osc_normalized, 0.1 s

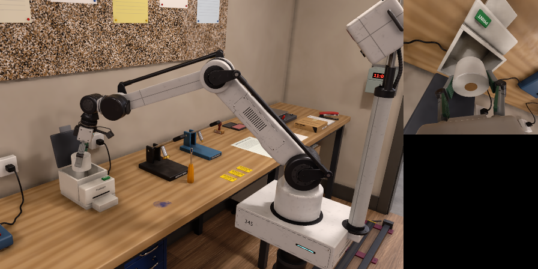R 442 -769 153, 18 -18 -97, 70 71 0, 73. Base. Camera 1157 442 751, -73 -59 -33, -64 77 4

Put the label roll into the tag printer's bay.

[0.000, 0.003, -0.112, 0.000, 0.000, 0.000, -0.01, 0.000, 0.000, 0.000]
